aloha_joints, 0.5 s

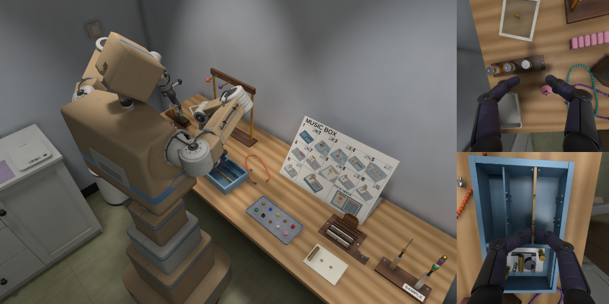R joints 99 -6 -123 99 -65 9 23, 302 -119 50, -6 -20 -98, -98 20 2, 0, tips 0 -7 145, 0 7 146. L joints 112 38 -123 102 -59 -5 -135, 480 304 152, 32 1 -95, -27 -96 -10, 44, tips 0 30 146, 0 -30 146. Torso joints 525. Base. Camera -420 -763 1069, 57 46 -69, 60 -80 -4
[1.959, 0.666, -2.147, 1.777, -1.034, -0.080, -2.359, 0.35, 0.000, 0.030, 0.146, 0.000, -0.030, 0.146, 1.725, -0.096, -2.153, 1.727, -1.143, 0.150, 0.407, 0.00, 0.000, -0.007, 0.145, 0.000, 0.007, 0.146, 0.525, 0.000, 0.000, 0.000]

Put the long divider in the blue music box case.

[1.959, 0.666, -2.147, 1.777, -1.035, -0.080, -2.358, 0.34, 0.000, 0.030, 0.146, 0.000, -0.030, 0.146, 1.685, -0.121, -2.182, 1.677, -1.138, 0.140, 0.389, 0.00, 0.000, 0.009, 0.136, 0.000, -0.017, 0.132, 0.525, 0.000, 0.000, 0.000]
